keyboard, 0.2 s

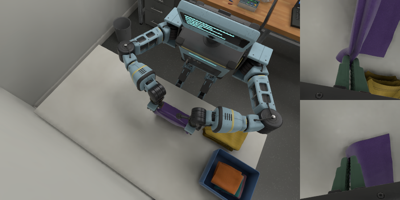R 40 970 387, 0 100 0, 55 0 83, 4. L 234 970 262, 1 100 1, 55 -1 84, 5. Base. Camera 1898, 1 91 41, 100 -1 0

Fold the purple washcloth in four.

R> a9 f13 s13 x4 L> a9 f13 s12 x5
